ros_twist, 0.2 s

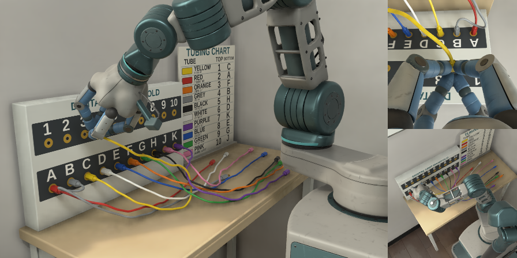R 539 245 1041, 71 -4 -71, 53 68 50, 6, tips 0 -14 156, 15 0 157, 0 10 153, -7 0 152. Camera -70 745 1212, 58 -79 -23, -81 -59 -1

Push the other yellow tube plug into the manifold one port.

twist: {linear: {x: 0.103, y: 0.158, z: -0.043}, angular: {x: 0.02, y: 0.01, z: 0.14}}
gripper: {position: 0.000}
thumb: {thumb_x: 0.000, thumb_y: 0.000, thumb_z: 0.000}
index: {index_x: 0.000, index_y: 0.000, index_z: 0.000}
middle: {middle_x: 0.000, middle_y: 0.000, middle_z: 0.000}
ring: {ring_x: 0.000, ring_y: 0.000, ring_z: 0.000}
